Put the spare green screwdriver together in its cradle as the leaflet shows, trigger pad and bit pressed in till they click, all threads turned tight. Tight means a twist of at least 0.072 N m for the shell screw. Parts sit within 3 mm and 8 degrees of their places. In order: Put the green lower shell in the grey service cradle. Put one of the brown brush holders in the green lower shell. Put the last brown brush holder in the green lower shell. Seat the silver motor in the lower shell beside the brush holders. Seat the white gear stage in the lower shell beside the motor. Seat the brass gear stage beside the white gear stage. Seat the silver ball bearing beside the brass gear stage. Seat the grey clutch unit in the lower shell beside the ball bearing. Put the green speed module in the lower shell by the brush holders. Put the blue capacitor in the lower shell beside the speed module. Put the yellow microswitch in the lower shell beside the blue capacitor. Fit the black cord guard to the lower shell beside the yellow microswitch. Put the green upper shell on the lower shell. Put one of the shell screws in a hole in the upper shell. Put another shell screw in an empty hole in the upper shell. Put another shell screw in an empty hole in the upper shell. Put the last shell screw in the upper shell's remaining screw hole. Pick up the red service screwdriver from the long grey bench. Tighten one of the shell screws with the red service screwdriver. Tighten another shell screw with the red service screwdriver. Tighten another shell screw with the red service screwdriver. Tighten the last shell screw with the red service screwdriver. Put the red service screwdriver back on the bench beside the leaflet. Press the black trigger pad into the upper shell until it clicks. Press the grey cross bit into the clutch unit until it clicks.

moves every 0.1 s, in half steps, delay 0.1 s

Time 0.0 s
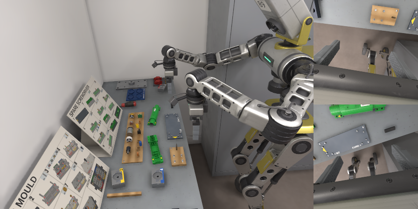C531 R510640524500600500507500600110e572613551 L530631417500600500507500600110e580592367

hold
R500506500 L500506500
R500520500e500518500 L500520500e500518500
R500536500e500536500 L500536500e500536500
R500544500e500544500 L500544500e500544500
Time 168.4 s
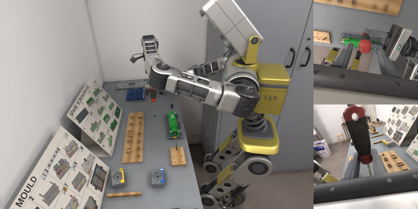C531 R487641496495505400400500505026e560636563 L487621498500600500504500600055e500578428

L501562498
L501554498
L501542498
L500524500
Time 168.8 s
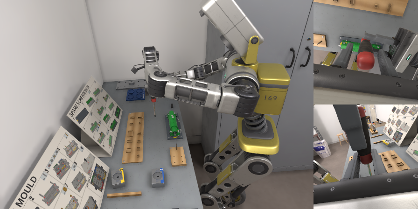C531 R487641496495505400400500505026e560636563 L487633498500600500504500600055e498585426

L500508500
hold
L500500500499500502467
hold
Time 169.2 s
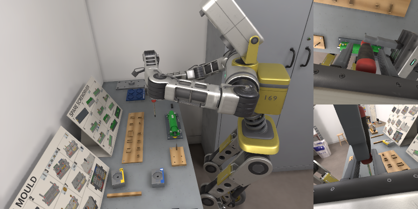C531 R487641496495505400400500505026e560636563 L487637498500600500504500600055e497586426

L500498500
hold
hold
L500500500500500500493
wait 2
R500500500500500500524
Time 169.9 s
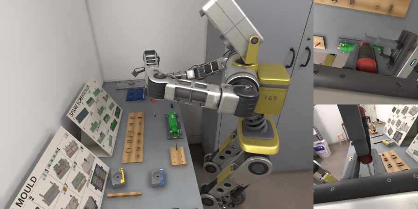C531 R487641496495505400400500505026e560636563 L487637498499600500504500600029e498586426

hold
hold
hold
R500500509
R501498527
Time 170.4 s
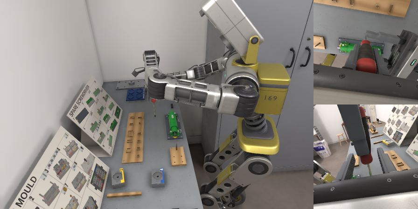C531 R487641496495505400400500505050e560636563 L487637498499600500504500600029e498586426

R501498546
R503496563
R502496571502500501500
R498496574506500501500
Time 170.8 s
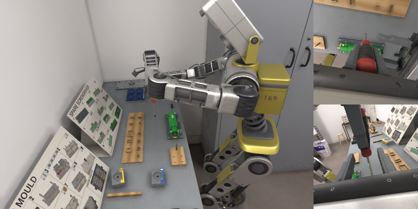C531 R487641504495505400400500505050e562634565 L487637498499600500504500600029e498586426

R490498577516500498500e488462517
R481500583529500498500e478446516
R475502587539500500500e467440510
R471502586544500500500e461438500
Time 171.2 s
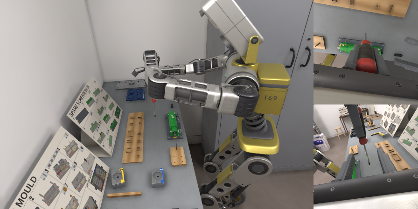C531 R485640521495517402400500505050e560627569 L487637498499600500504500600029e498586426

R475502572540500498500e460442496
R482500556529500498500
R490500533518500499500
R494500513509500500500 L500498500
